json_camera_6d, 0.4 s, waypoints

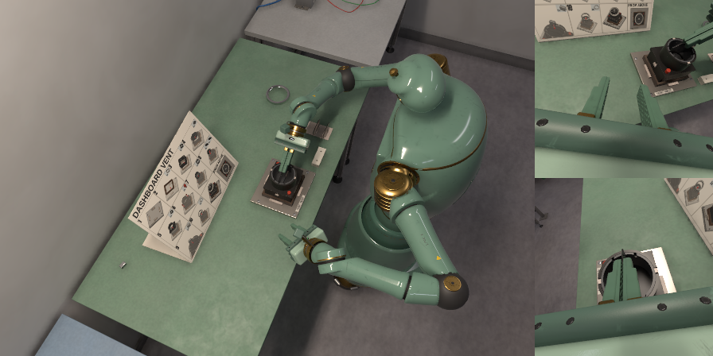R 55 -32 1469, -31 94 13, -92 -33 23, 1. L 64 166 1302, -51 -25 82, 75 -59 29, 40. Base. Camera 1406, -4 -49 -87
{"right": {"position": [0.055, -0.032, 1.469], "rotation": [-0.260, 0.053, -0.964, -0.915, -0.331, 0.229], "gripper": 0.001}, "left": {"position": [0.064, 0.166, 1.302], "rotation": [-0.415, -0.764, -0.493, 0.753, -0.593, 0.286], "gripper": 0.040}, "base": [0.000, 0.000, 0.000]}

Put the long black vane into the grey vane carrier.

{"right": {"position": [0.055, -0.031, 1.471], "rotation": [-0.261, 0.054, -0.964, -0.915, -0.331, 0.230], "gripper": 0.000}, "left": {"position": [0.064, 0.166, 1.302], "rotation": [-0.415, -0.764, -0.494, 0.753, -0.593, 0.286], "gripper": 0.040}, "base": [0.000, 0.000, 0.000]}
